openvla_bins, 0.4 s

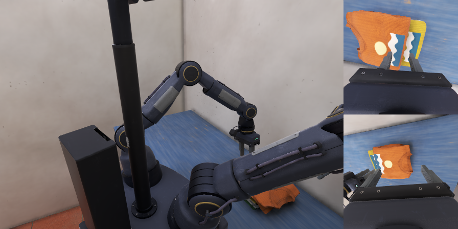R 501 177 742, -9 75 66, 38 64 -67, 110. L 351 193 942, 11 95 30, -45 -22 87, 46. Base. Camera 731, -4 -91 -42

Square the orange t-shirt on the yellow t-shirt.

125 124 124 127 128 128 255 128 126 140 123 129 128 106 128 128 128
